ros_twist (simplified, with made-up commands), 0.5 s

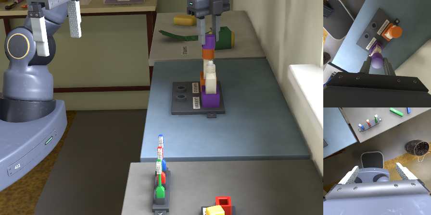R 376 -128 341, 0 0 -100, 0 -100 0, 110. L 528 377 203, 0 1 -100, 62 78 0, 35. Camera 906 -938 625, -34 84 -42, 93 35 -4

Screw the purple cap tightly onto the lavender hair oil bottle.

right_twist: {linear: {x: 0.000, y: 0.000, z: 0.000}, angular: {x: 0.00, y: 0.00, z: 0.00}}
right_gripper: {position: 0.110}
left_twist: {linear: {x: 0.009, y: -0.017, z: -0.046}, angular: {x: 0.00, y: 0.00, z: 0.39}}
left_gripper: {position: 0.032}
